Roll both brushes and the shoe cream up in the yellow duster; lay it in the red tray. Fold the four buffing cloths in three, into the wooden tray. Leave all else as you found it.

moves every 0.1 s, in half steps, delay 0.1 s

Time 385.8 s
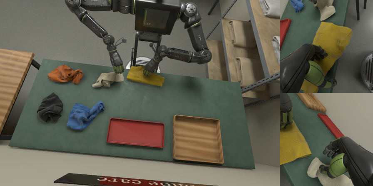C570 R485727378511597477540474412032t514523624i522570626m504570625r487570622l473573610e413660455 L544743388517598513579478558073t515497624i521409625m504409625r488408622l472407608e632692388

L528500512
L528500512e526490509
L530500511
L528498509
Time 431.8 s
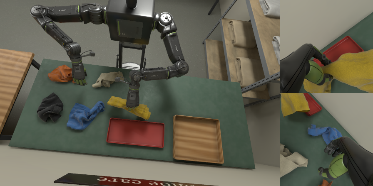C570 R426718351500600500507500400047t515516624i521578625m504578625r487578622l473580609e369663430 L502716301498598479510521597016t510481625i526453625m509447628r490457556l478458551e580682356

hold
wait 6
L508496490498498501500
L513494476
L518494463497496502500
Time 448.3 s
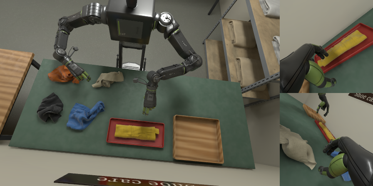C570 R424728359537589473569454444041t515519625i524574626m506575626r490540566l478539560e383707456 L529718301498598482510518598068t515495624i524412626m506411625r490460566l479461560e602679366

R504514512493470486500
R504516512493472486500
R505518511493472486500
R507518510493472486500
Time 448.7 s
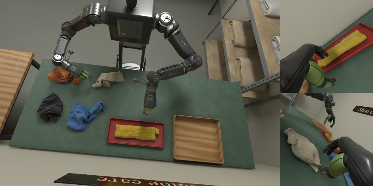C570 R425732361552582478574443463041t515519625i524575626m506575626r490540566l478539560e386713451 L529718301498598482510518598068t515495624i524412626m506411625r490460566l479461560e602679366

R507520507494474487500
R508522504492476488500
R508522504493480490500
R509520503497482492500
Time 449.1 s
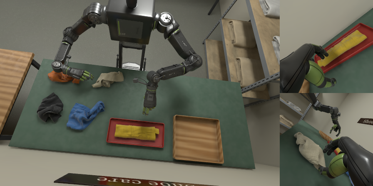C570 R426737362563576484573435480041t515519625i524575626m506575626r490540566l478539560e389718444 L529718301498598482510518598068t515495624i524412626m506411625r490460566l479461560e602679366

R513522501497488495500
R517524500499494498500
R518522502500498500500
R517516500
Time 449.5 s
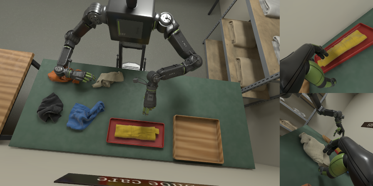C570 R429742362566574487573433485041t515519625i524575626m506575626r490540566l478539560e392720441 L529718301498598482510518598068t515495624i524412626m506411625r490460566l479461560e602679366

hold
R503500501
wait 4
R499498503
hold
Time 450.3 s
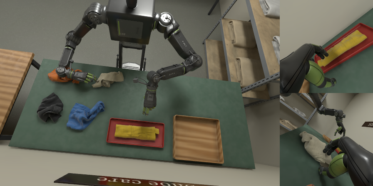C570 R431743362566574487573433485041t515519625i524575626m506575626r490540566l478539560e393721441 L529718301498598482510518598068t515495624i524412626m506411625r490460566l479461560e602679366

hold
hold
R507502500
R516508499
R525508497e504504495
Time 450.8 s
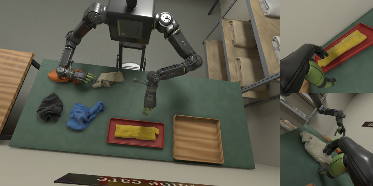C570 R431744362566574487573433485040t515520625i524575626m506575626r490540566l478539560e393722441 L529718301498598482510518598068t515495624i524412626m506411625r490460566l479461560e602679366

R528506498
R525504497t499496500
R523502498t499494500
hold
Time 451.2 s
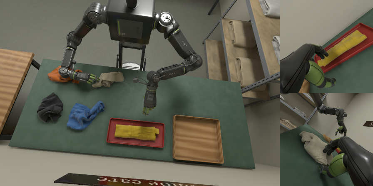C570 R436745361566574487573433485037t515523624i524575626m506575626r490540566l478539560e394722440 L529718302498598482510518598068t515495624i524412626m506411625r490460566l479461560e602679366

Rt499493501
Rt499493501
Rt500492501
R504502502
R510502500t500491501
R517500500
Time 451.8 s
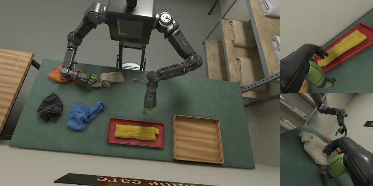C570 R437744360566574487573433485039t515521624i524575626m506575626r490540566l478539560e394723440 L529718301498598482510518598068t515495624i524412626m506411625r490460566l479461560e602679366

R523500498t499491501
R523500498
R520500498
R516500499
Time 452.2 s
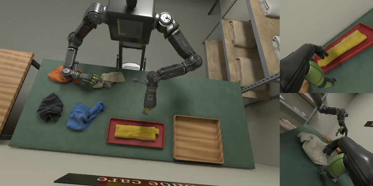C570 R441744360565574487573433485042t515518624i524575626m506575626r490540566l478539560e395723440 L529718301498598482510518598068t515495624i524412626m506411625r490460566l479461560e602679366

R511500502
R507502503
hold
Rt500496500
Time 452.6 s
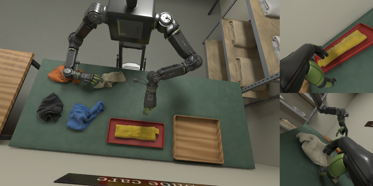C570 R442743359566574487573433485044t515516625i524575626m506575626r490540566l478539560e396724440 L529718302498598482510518598068t515495624i524412626m506411625r490460566l479461560e602679366

Rt500503500i500494500m500494500
Rt500505500
Rt500505500i500494500m500494500
Rt500505500i500494500m500494500
Rt500505500i500494500m500494500
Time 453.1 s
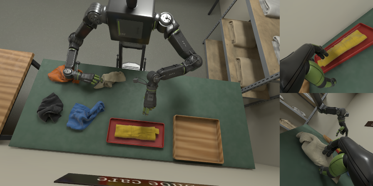C570 R443744359566574487573433485032t515521625i524567626m506568626r490540566l478539560e396724440 L529718301498598482510518598068t515495624i524412626m506411625r490460566l479461560e602679366

Rt500505500i500494500m500494500
Rt500505500i500493500m500494500
Rt500506500i500494500m500494500
Rt500506500i500493500m500494500
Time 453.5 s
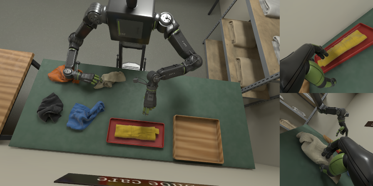C570 R443744359566574487573433485018t515527625i524559626m506561626r490540566l478539560e396724440 L529718301498598482510518598068t515495624i524412626m506411625r490460566l479461560e602679366

Rt500506499i500493499m500494499
Rt500506499i500493499m500494499
Rt500505500i500494500m500494500
Ri500495500m500495500
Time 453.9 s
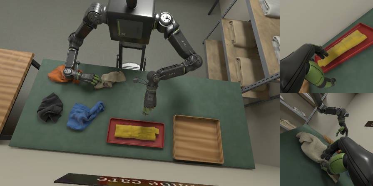C570 R443744359566574487573433485004t515533624i524552626m506554626r490540566l478539560e396724440 L529718301498598482510518598068t515495624i524412626m506411625r490460566l479461560e602679366

Rt500504500i500495499m500495500
Rt500507499m500493499
Rt500508499
Rt501512496i498495498m499494496r500500499l501500499
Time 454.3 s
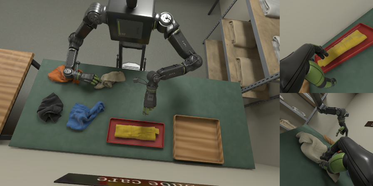C570 R443744359566574487573433485001t514533626i524548625m507551627r490540566l478539560e396724440 L529718301498598482510518598068t515495624i524412626m506411625r490460566l479461560e602679366

Rt503528489i495488495m498487492r500500497l501500497
Rt506541479i493482491m497480487
Rt507544477i493481490m497478486r500500497l501500497
Ri495480489r500500497l501500497
Ri493481490
